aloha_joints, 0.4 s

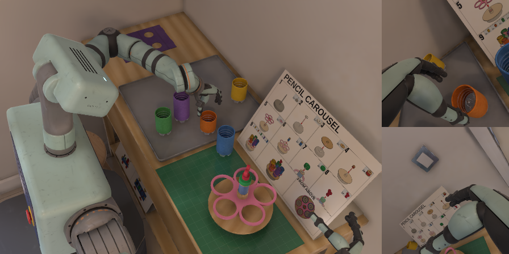R joints 10 79 28 97 -75 66 -131, 495 -402 367, 24 97 -7, 90 -25 -37, 81, tips 13 -10 103, 18 89 104, 3 90 105. L joints 73 60 -60 115 79 -103 117, 540 182 119, 1 -3 -100, -97 -25 0, 71, tips 13 3 105, 18 -82 105, 4 -81 105. Torso joints 209. Base. Camera 49 -641 1116, 30 58 -75, 89 -45 1
[1.269, 1.055, -1.050, 2.007, 1.377, -1.804, 2.040, 0.89, 0.013, 0.003, 0.105, 0.018, -0.082, 0.105, 0.004, -0.081, 0.105, 0.169, 1.378, 0.495, 1.686, -1.302, 1.159, -2.290, 1.00, 0.013, -0.010, 0.103, 0.018, 0.089, 0.104, 0.003, 0.090, 0.105, 0.209, 0.000, 0.000, 0.000]

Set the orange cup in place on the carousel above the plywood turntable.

[1.229, 1.044, -1.056, 1.997, 1.316, -1.761, 2.029, 0.82, 0.013, -0.002, 0.106, 0.017, -0.078, 0.106, 0.004, -0.079, 0.105, 0.169, 1.378, 0.495, 1.686, -1.302, 1.158, -2.290, 1.00, 0.013, -0.010, 0.103, 0.018, 0.089, 0.104, 0.003, 0.090, 0.105, 0.209, 0.000, 0.000, 0.000]
